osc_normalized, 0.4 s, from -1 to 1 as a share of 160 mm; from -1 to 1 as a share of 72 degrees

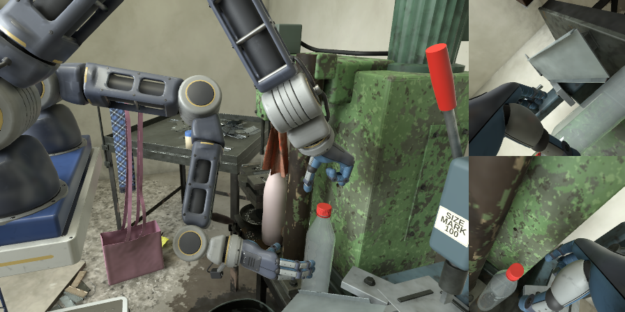R 753 -189 794, 4 21 -98, 100 -2 4, 42, tips 13 2 104, 13 77 105, 5 37 62, -8 33 55. L 694 -183 620, 95 25 -17, -26 97 0, 81, tips 13 11 103, 18 -89 104, 3 -90 105, -10 -90 102. Camera 411 -675 1066, 28 89 -35, 96 -29 1

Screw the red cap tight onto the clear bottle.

done
